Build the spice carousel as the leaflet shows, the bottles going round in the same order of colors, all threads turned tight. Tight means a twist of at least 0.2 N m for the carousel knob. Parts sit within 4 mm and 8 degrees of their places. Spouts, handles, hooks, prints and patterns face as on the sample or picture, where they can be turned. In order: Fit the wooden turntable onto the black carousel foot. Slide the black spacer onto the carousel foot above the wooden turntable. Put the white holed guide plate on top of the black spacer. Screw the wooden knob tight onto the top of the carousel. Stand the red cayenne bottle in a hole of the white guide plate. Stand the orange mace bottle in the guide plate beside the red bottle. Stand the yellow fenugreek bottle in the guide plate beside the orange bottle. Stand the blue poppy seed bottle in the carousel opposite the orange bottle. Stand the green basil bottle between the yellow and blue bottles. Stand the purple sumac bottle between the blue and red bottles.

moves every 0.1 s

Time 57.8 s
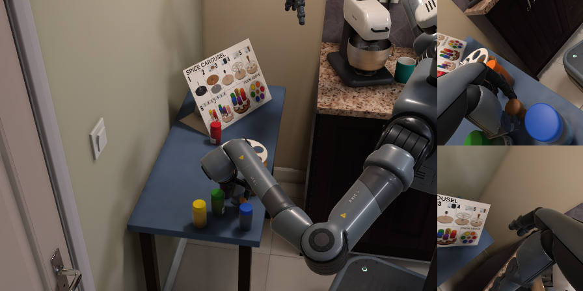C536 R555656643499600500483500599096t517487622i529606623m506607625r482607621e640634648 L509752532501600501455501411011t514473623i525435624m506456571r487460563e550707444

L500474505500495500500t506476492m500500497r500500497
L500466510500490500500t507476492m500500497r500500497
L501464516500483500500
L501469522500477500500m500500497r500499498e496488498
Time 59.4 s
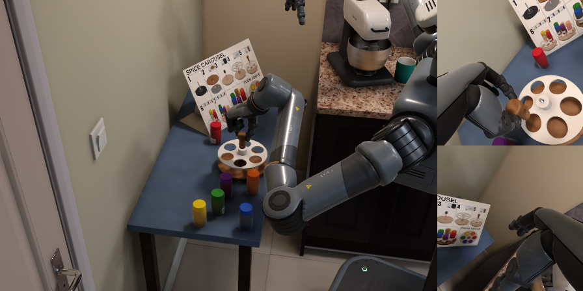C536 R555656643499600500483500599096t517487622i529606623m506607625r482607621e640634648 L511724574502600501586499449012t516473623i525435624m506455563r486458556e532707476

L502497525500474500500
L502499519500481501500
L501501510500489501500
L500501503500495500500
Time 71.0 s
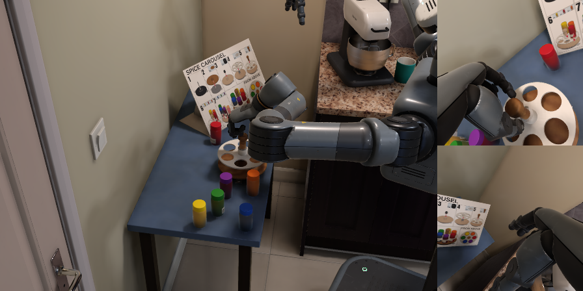C536 R555656643499600500483500599096t517487622i529606623m506607625r482607621e640634648 L512733583502600500597498477022t517481624i526427625m506456575r487460567e522667488

L506501498
L511501497
L513501501
L514501506i500502500
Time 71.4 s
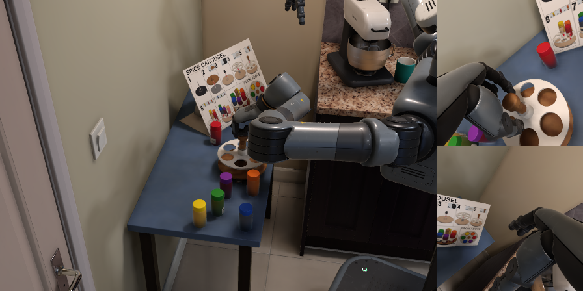C536 R555656643499600500483500599096t517487622i529606623m506607625r482607621e640634648 L516733583502600500597498478026t517481624i526421625m506456575r487460567e522667488

L517501506i499506500
L519501500i499508500
L518501491i499510499
L515501484i499511499
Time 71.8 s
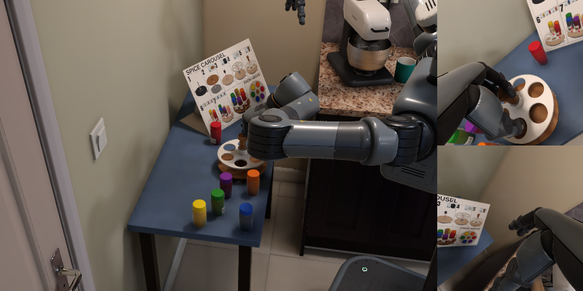C536 R556657644499600500483500599096t517487622i529606623m506607625r482607621e640634648 L524733582502600500597498477022t517481624i526428625m506456575r487460567e522668490

L504500480e502495485
R499500498 L494501480
R499500500 L485501487i500498500
L481501496i500495500
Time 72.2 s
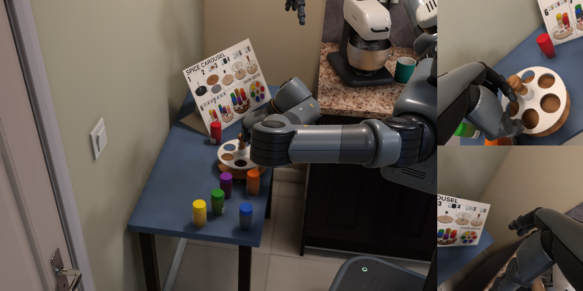C536 R555656643499600500483500599096t517487622i529606623m506607625r482607621e640634648 L521733575502600500597498477017t517481624i525438623m506456575r487460567e523666483

L480500504i501492501
L483500511i501487502
R500502503 L489501518i501487502
L498500521i501490502
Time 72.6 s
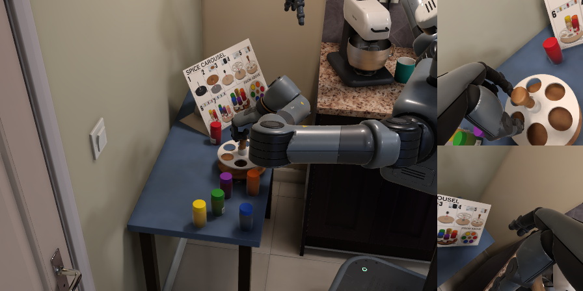C536 R555656643499600500483500599096t517487622i529606623m506607625r482607621e640634648 L515733578502600500598498479023t517480624i526425625m506456575r487460567e523667484

R502500503 L508501520i500496501
L513501514i500501500
R500499499 L515501506i499503500
R499500498 L516501498i499505499e500497503
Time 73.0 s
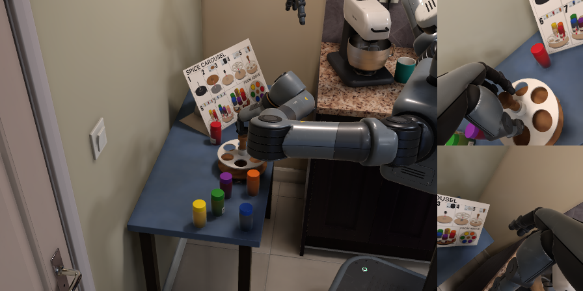C536 R556656644499600500483500599096t517487622i529606623m506607625r482607621e641634648 L520733584502600500597498477027t517481624i527419626m506456575r487460567e522668491

R499500498 L516501491i499507499
L513501484i499509499
R499499498 L503500478i499507499
R498499497 L493501477i499504500
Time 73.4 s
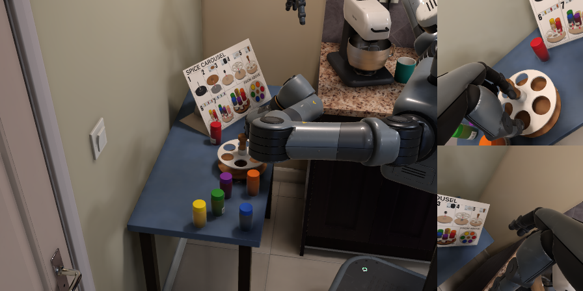C536 R556656644499600500484500599096t517487622i529606623m506607625r482607621e640634648 L525733580502600500597498476021t517481624i526430624m506456575r487460567e522667487

L484502485
L480503496i500497501
R500501502 L481502505
R501501503 L484502511i501491501
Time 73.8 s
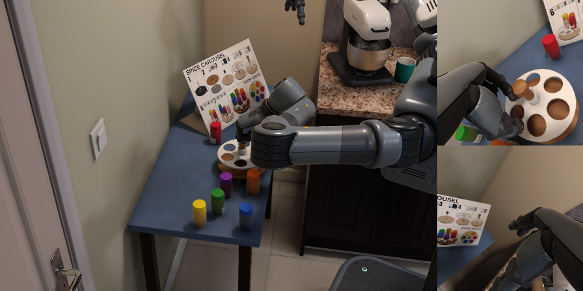C536 R555656642499600500483500599096t517487622i529606623m506607625r482607621e640634648 L518733575502600500597498478019t517480624i525434624m506456575r487460567e523667482

L490502517i501491501
R501501502 L498501521i501492501e498498519
R502500502 L507501519e498498517
L512501514
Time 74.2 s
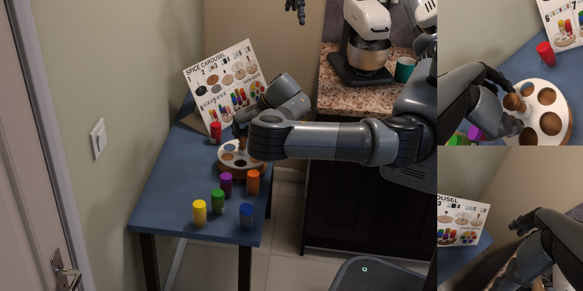C536 R555657643500600500483500599096t517487622i529606623m506607625r482607621e640635648 L516733582502600500598498478026t517480624i527420625m506456575r487460567e523667488

R500499500 L516500507i499505500
R499500499 L517499499i499507500
R499500499 L517500492i499509499
L516500486i498514499
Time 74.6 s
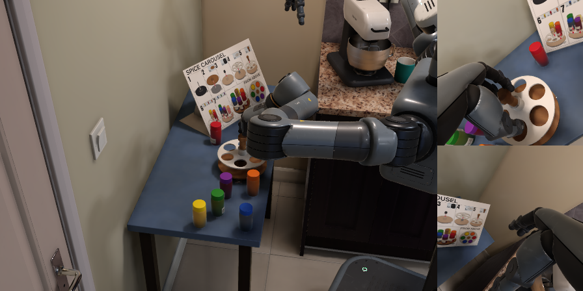C536 R555657644500600500483500599096t517487622i529606623m506607625r482607621e640634648 L523733584502600500597498476031t517481624i527411625m506456575r487460567e522667490

R501499497 L508500478i498520498
L497501473i497525498
R501497494 L486501474498496500500i497529497
L501498495501500500500t500510500i498524498 B500500500
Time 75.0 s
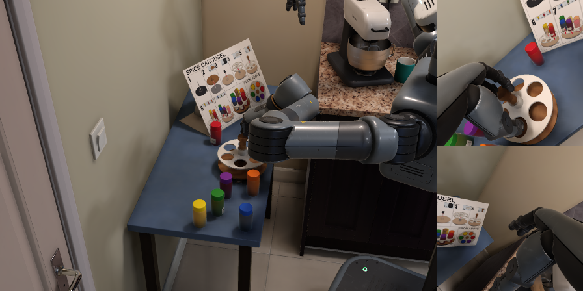C536 R556657646499600499484501599096t517487622i529606623m506607625r482607621e641634648 L524733583503600502596498470030t517481624i527412625m506456575r487460567e522667485

L503498494501499500500i498520498
R500497493 Li499512498
Li501490501
R502502505 L501501505i501486502
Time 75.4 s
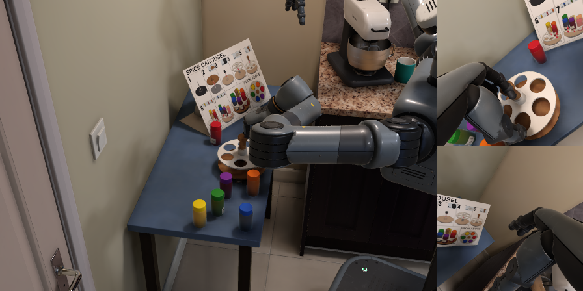C536 R556656643499600500483500599096t517487622i529606623m506607625r482607621e640634648 L524732580503600503596498471031t516490624i526429624m506456575r487460567e523667484

R502501504 Li501486501
R501500500500501500500 L499499502500500500500t500495500i500497501
L501494500t500493500i500501500
L504488499
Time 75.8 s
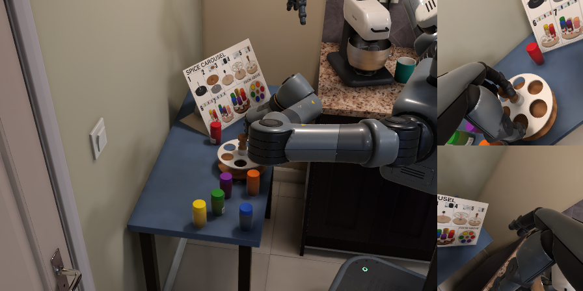C536 R556657644499600500485500599096t517487622i529606623m506607625r482607621e641635648 L525731581503600503596498471029t516486624i526424625m506456575r487460567e522667486

R499500500500499500500 L507483499i500504500
L508484499t501500500i500501500e501490500
L505490500t500499500i500499500e501492502
R499500499
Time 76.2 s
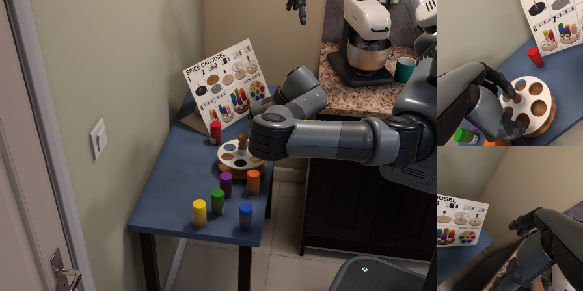C536 R556656644499600500484500599096t517487622i529606623m506607625r482607621e641634648 L528725581503600503596498471027t517484624i526425625m506456575r487460567e523664486

L499500499i500499500
Lt500499500
hold
L498499500500499500500i500501500
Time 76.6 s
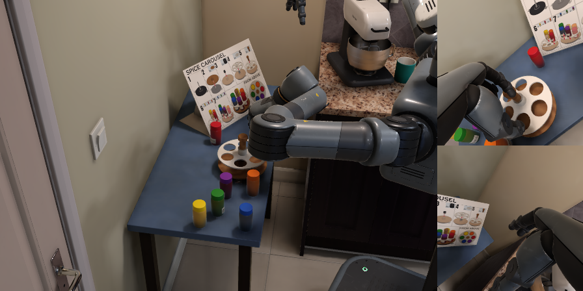C536 R556656644499600500484500599096t517487622i529606623m506607625r482607621e641635648 L528725581503600503596498471026t517483624i526425625m506456575r487460567e523664486

L491497501499498500500t501494499i500506499r500500499
L482495503499498501500t500499500i500501500r500501500
L473494504499497501500t500493499i499506499m500500499r500500499
L469498503498496500500t500501500i500499500m500500501r500500501
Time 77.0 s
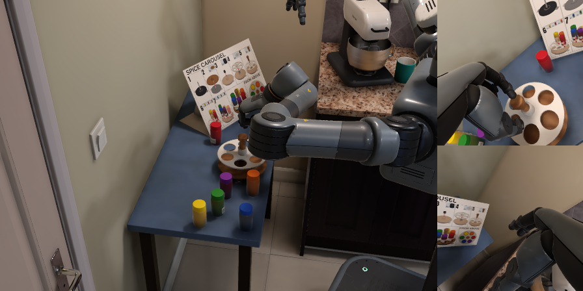C536 R556657644499600500484500599096t517487622i529606623m506607625r482607621e641635648 L518723582502600501597498475019t517478623i526430624m506456574r487460566e523663486

L475513502499496500500t500501500
L485524502m500500501
L493524501e499508504
L498515500
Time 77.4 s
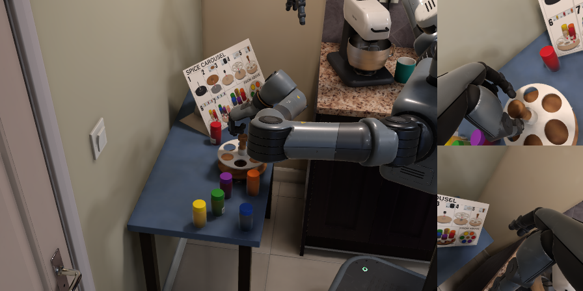C536 R556657644499600500484500599096t517487622i529606623m506607625r482607621e641634648 L512732583502600500597498478022t517480623i526427624m506456575r487460567e522667488

L500507499
hold
L500500500499500500500
hold
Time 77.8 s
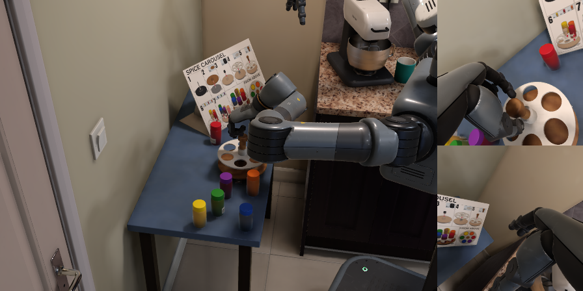C536 R556657644499600500484500599096t517487622i529606623m506607625r482607621e641634648 L513733583502600500597498478022t517480623i526427624m506456575r487460567e522667488

hold
L501500500500501500500t500496500i500502500
L501500500500502500500t500495500i500503500
L500500500500503500500i500503500
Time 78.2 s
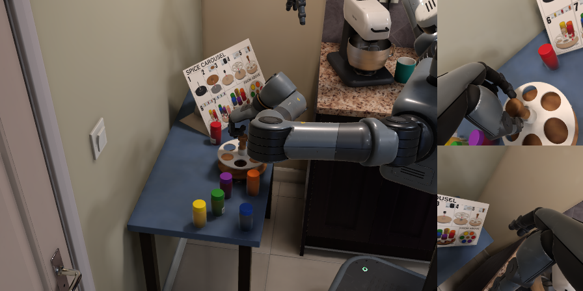C536 R556657644499600500484500599096t517487622i529606623m506607625r482607621e641634648 L513733583502600500597498476017t517477623i526430624m506456575r487460567e522667488

L499500500500506500500t500496500i500504500
L499500500500511500500t500497500
L499500500501516500500t500501500i500503500
L499500500501525500500i500503500
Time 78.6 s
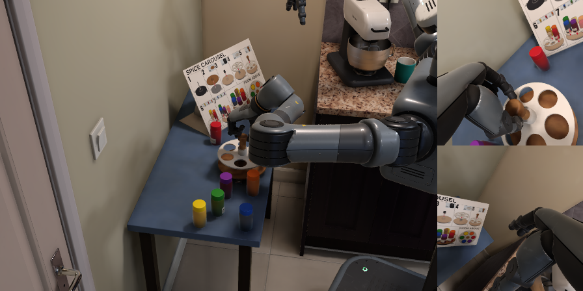C536 R556657644499600500484500599096t517487622i529606623m506607625r482607621e641634648 L512733583502600500590498457016t517477624i525433625m506456575r487460567e523667484

L499500500500534500500i500504500
L499500501500540500500t500493499i500505499m500500499r500500499e507491476
L500500501500541500500t501480495i498517494m500500497r500500497
L501499501500540499500t503469490i498527488
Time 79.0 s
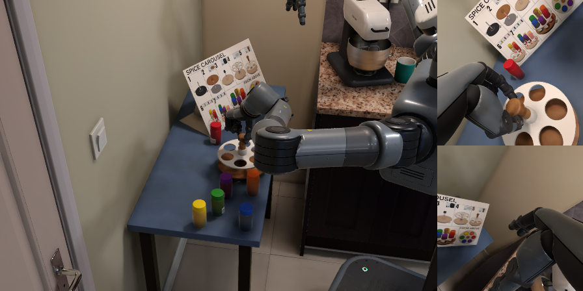C536 R556657644499600500484500599096t517487622i529606623m506607625r482607621e641635648 L512733583501600500558499418013t518475623i525434625m506456574r487460566e525664474

L501500502500539499500t502468488i498530486m500500497r500500497
L501500502501537500500t502468488i498531486m500500497r500500497
L501499502501534500500m500500497r500500497
L501500502500532500500t501468488m500500497r500500497
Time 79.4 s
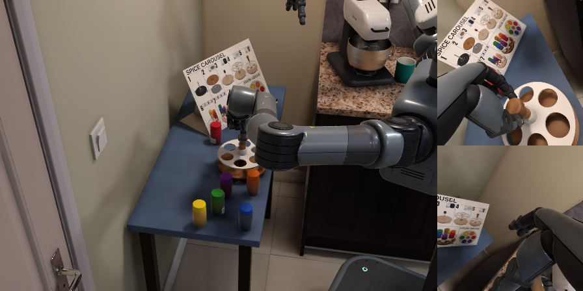C536 R556656644499600500484500599096t517487622i529606623m506607625r482607621e641635648 L511733584501600501504501400012t520474623i525435624m506456570r487460562e526661474

L502500502500530500500m500500497r500500497
L502499502500519500500e497502508
L502500501500508500500t498467487m500500497r500499497
hold
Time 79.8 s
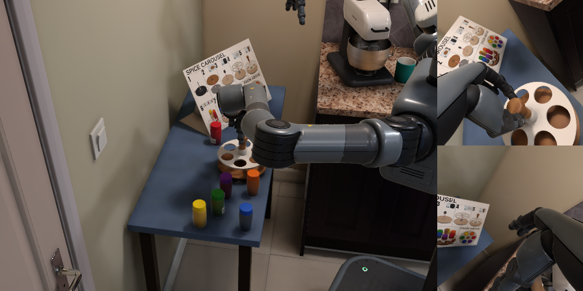C536 R556657644499600500484500599096t517487622i529606623m506607625r482607621e641634648 L511733584500600501483501401012t521474624i525435624m506456566r487459558e525662477

Lm500500497
L502500501500504500500t497467487m500499498r500499499
L502500501499516500500
L503500501499529500500
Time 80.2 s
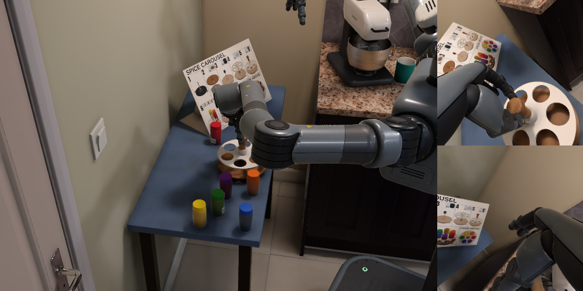C536 R556656644499600500484500599096t517487622i529606623m506607625r482607621e641634648 L511733585500600501469501405013t521474624i525435625m506455564r487458557e524663478

L503500501500535499500
L504500501501534499500
L503500500500522500500t494467487r500499500
L503500499500510500500
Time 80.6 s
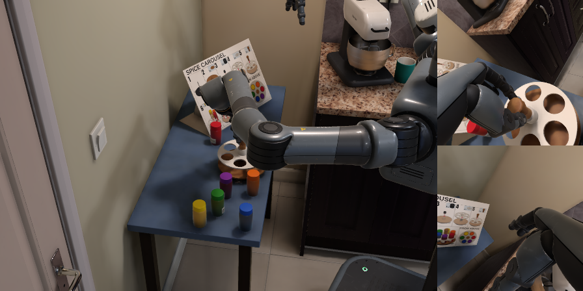C536 R556657644499600500484500599096t517487622i529606623m506607625r482607621e641634648 L511733585500600502438501421013t524474624i525435625m506455564r486457557e522669485

hold
L503500499
Lt496475492i498523491
L503499499t497491498i500508498
Lt500501500i500499500
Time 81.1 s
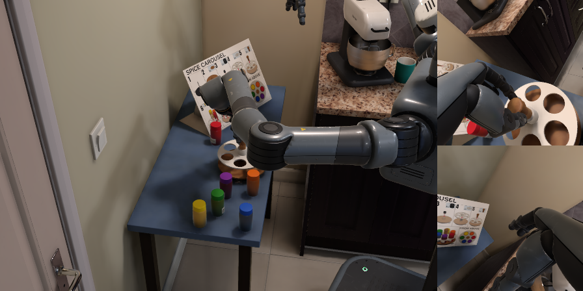C536 R556657644499600500484500599096t517487622i529606623m506607625r482607621e641634648 L511733585500600502438502422014t524475624i525435625m506455564r486457557e522669485

L503498499t499501500i500499500
L501497499499502500500t499501500i500498500
L500491500t500501500i500498500
L498484503500500501500t499504500i500494500m500500502r500501501e500491503
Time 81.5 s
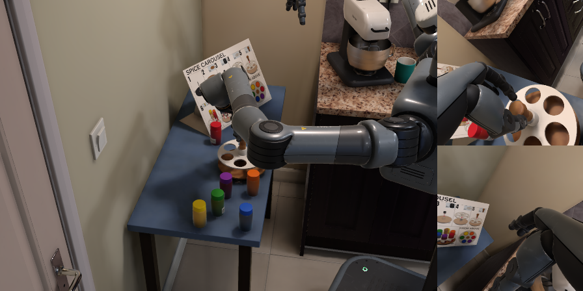C536 R556657644499600500484500599096t517487622i529606623m506607625r482607621e641634648 L512730585500600501436501423018t523478624i525432625m506455564r486457557e522669486

L491483514503501504500t496504500m500501505r500501505e499493511
L484488527506502507500t495503500m500502507r500503507e498498521
L479497534507502508500t495501500i500498500m500501507r500502507e498505527
L477503536508502509500t497500500m500500505r500501505e498507530
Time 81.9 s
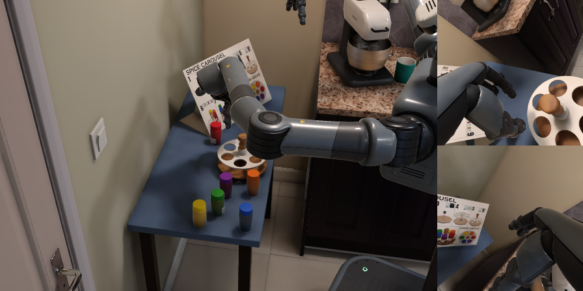C536 R556657644499600500484500599096t517487622i529606623m506607625r482607621e641634648 L504726597491599510434501425023t518481624i526427625m506457572r487460564e522668493

L478508537508503510500m500500504
L478510536508503510500m500500502
L479512534508502509500
L480514532508502508500
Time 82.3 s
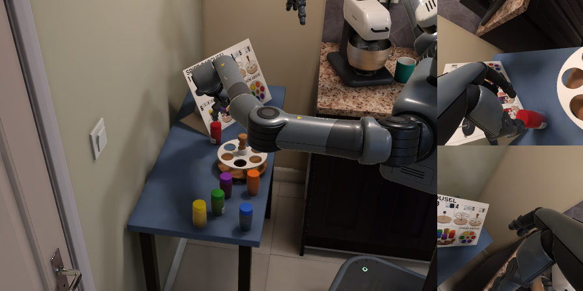C536 R556657644499600500484500599096t517487622i529606623m506607625r482607621e641634648 L495731613479595522431501428023t517481624i526427625m506457574r487460566e523673507

L485515525506501507500
L490514516504501505500
L495509507503500503500
hold
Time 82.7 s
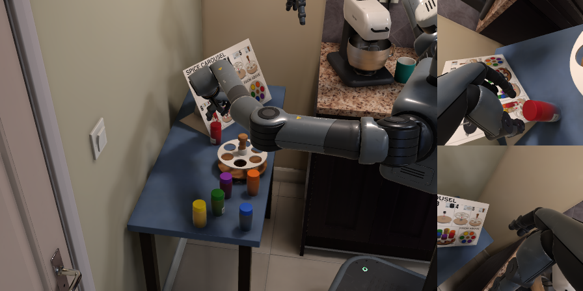C536 R556657644499600500484500599096t517487622i529606623m506607625r482607621e641634648 L491735619474593527430501429023t517481624i526427625m506456574r487460566e525678514

hold
hold
R500500500 L500506500t499502500i500497500
L500512500t500504500i501495500e500503504
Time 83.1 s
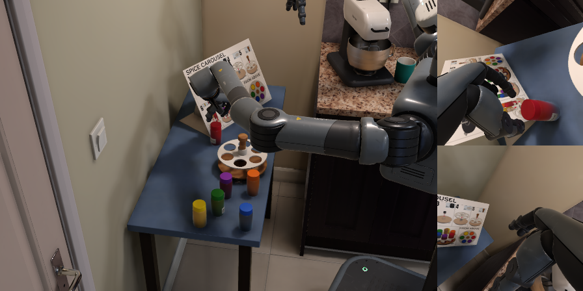C536 R556657644499600500484500599096t517487622i529606623m506607625r482607621e641634648 L491737619473592527430501428025t517482624i526425625m506457574r487460566e525678514

L500517500e501505503
L500518500e501508503
L500516499e501508502
L501511500e501506501
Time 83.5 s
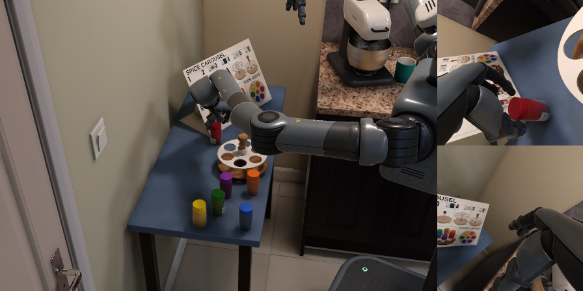C536 R556656644499600500484500599096t517487622i529606623m506607625r482607621e641635648 L491744619473592527430501428029t517485624i526422625m506457574r487460566e525681515

L501505500e500502501
hold
hold
hold
Lt500495500i500503500
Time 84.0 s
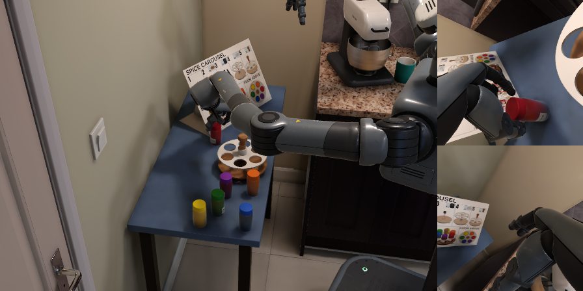C536 R556657644499600500484500599096t517487622i529606623m506607625r482607621e641635648 L491745619473592527430501428029t517485624i526422625m506457574r487460566e525682515

Lt500493500i500505500
hold
Lt500495500i500505500
L500500500t500500499i500505500
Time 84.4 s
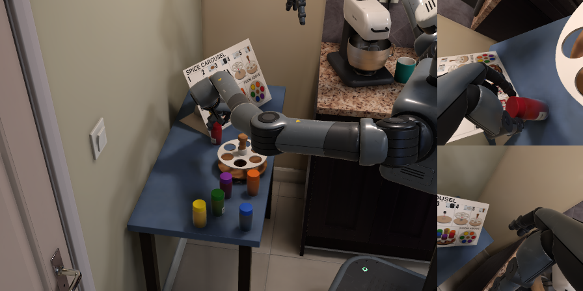C536 R556657644499600500484500599096t517487622i529606623m506607625r482607621e641635648 L491745619473592527430501428019t517478624i526428625m506456574r487460566e525681515

Li500505500
Lt500496499i500503499
Lt501487498i500508498m500500498r500500498
Lt502479496i499514496m500500497r500500497
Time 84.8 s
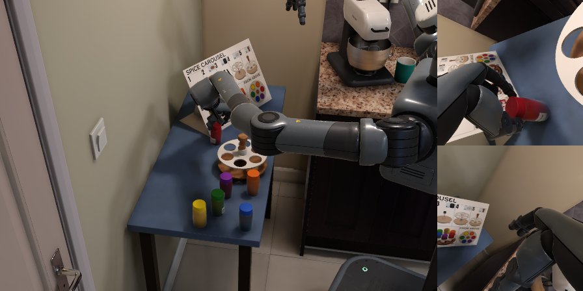C536 R556657644499600500484500599096t517487622i529606623m506607625r482607621e641635648 L491745619473592527430501428017t517477623i526430625m506456573r487460565e525682515

Lt502480495i499517495m500500497
L500498500t502481495i498518495m500500497r500500497
L500489500500499500500t503481495i498519494m500500497r500500497
L501478499500495500500m500500497
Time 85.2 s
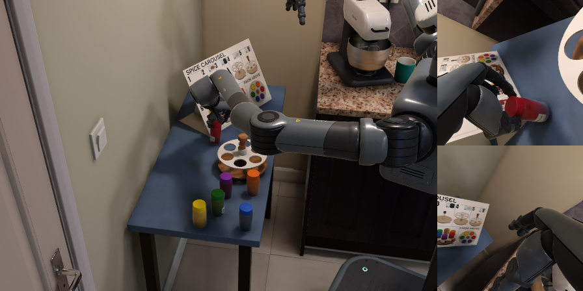C536 R556657644499600500484500599096t517487622i529606623m506607625r482607621e641635648 L491742619473592527431501427015t515475623i526430625m506456569r487460561e525681514

L505470496500486500500t505482495m500500497r500500497
L508468493500478500500
L510474492500475500500m500500497r500499497e496462478
L510484493500474500500
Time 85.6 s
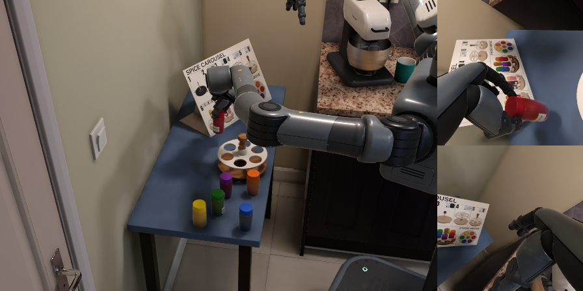C536 R556656644499600500484500599096t517487622i529606623m506607625r482607621e641634648 L494730616466593517457500410015t516475623i526430624m506456566r487459558e523668505

L509490493500473499500
L510492492500473499500m500499498r500499499
L510493492500472500500
L510495492501470500500
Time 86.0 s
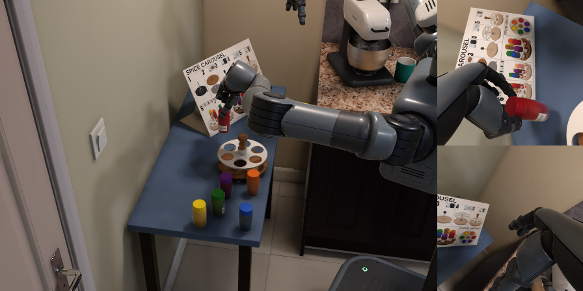C536 R556657644499600500484500599096t517487622i529606623m506607625r482607621e641634648 L498728613464593503490500400015t516475623i526430624m506455564r487458557e523659501

L510496491501466500500
L512496490501462500500
L513496490500460500500
L512496490500460500500e504497523
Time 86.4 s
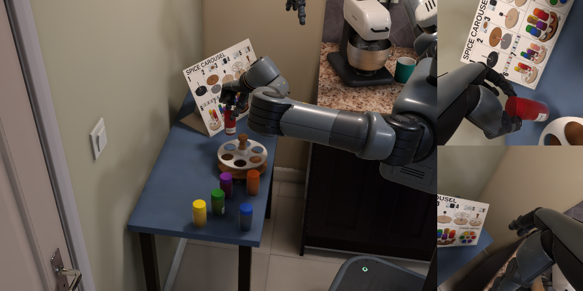C536 R556657644499600500484500599096t517487622i529606623m506607625r482607621e641634648 L504727607469593482549499413015t516475623i526430624m506455564r487458557e524661504

L512496489500460500500e506495527
L513497488499460500500e507497529
L513497489499460500500e508500530
L512497489499461500500e509501530
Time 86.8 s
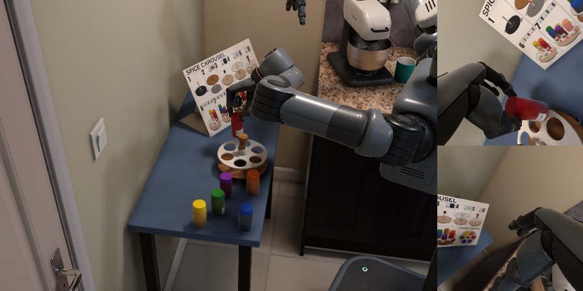C536 R556657644499600500484500599096t517487622i529606623m506607625r482607621e641634648 L509726601485593467590499456015t516475623i526430624m506455564r487458557e526659515

L512498488499462500500
L511499489499464500500e510500525
L509502491499471499500e510494521
L507503494499479499500t505482495r500499500e509491515
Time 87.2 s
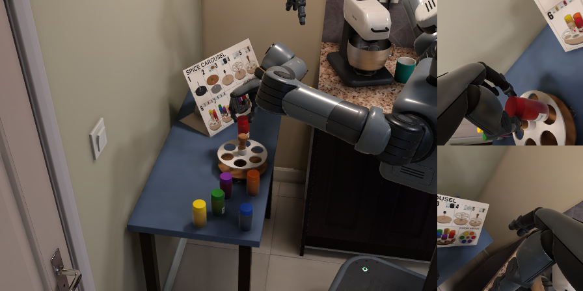C536 R556657644499600500484500599096t517487622i529606623m506607625r482607621e641634648 L513726597501593463600498498015t516475623i526430624m506455564r487458557e530659525

L504502496499489500500e506493509
Le502498503
hold
hold
